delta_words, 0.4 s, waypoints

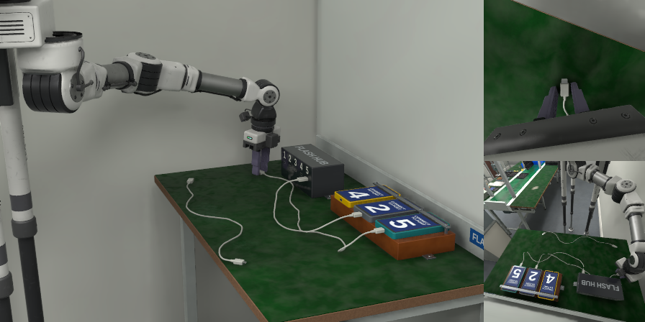R 38 651 2061, -8 99 7, 63 -1 77, 26. Base. Camera 1403, -1 29 96, 100 2 0

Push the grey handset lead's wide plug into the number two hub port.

R right 0 close 26 B500500500
